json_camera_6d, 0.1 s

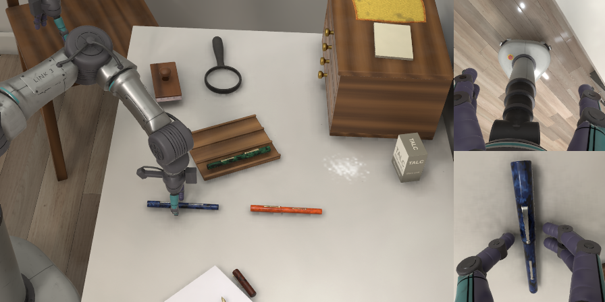R -97 102 1462, 1 68 73, 2 -73 68, 24, tips 0 -19 96, 8 17 96, -8 17 97. L -336 -226 1474, -3 68 73, 68 55 -48, 83, tips 0 50 96, 8 -49 97, -8 -49 97. Camera 1156, 3 -68 -73
{"right": {"position": [-0.097, 0.102, 1.462], "rotation": [-1.000, -0.010, 0.022, 0.022, -0.734, 0.678], "gripper": 0.024, "thumb": [0.000, -0.019, 0.096], "index": [0.008, 0.017, 0.096], "middle": [-0.008, 0.017, 0.097]}, "left": {"position": [-0.336, -0.226, 1.474], "rotation": [0.729, -0.490, 0.479, 0.684, 0.548, -0.481], "gripper": 0.083, "thumb": [0.000, 0.050, 0.096], "index": [0.008, -0.049, 0.097], "middle": [-0.008, -0.049, 0.097]}}

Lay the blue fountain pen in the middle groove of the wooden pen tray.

{"right": {"position": [-0.097, 0.102, 1.462], "rotation": [-1.000, -0.010, 0.023, 0.023, -0.734, 0.679], "gripper": 0.024, "thumb": [0.000, -0.017, 0.096], "index": [0.008, 0.017, 0.097], "middle": [-0.008, 0.017, 0.097]}, "left": {"position": [-0.336, -0.226, 1.474], "rotation": [0.729, -0.490, 0.478, 0.684, 0.548, -0.481], "gripper": 0.083, "thumb": [0.000, 0.050, 0.096], "index": [0.008, -0.049, 0.097], "middle": [-0.008, -0.049, 0.097]}}
